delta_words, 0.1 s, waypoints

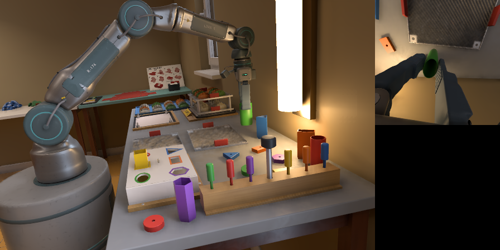R 196 220 996, 0 100 0, 9 0 100, 28. Base. Camera 336, -3 26 96, 99 11 0

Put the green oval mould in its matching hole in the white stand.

R left 17 up 4 near 27 cw 6 close 6 B500500500
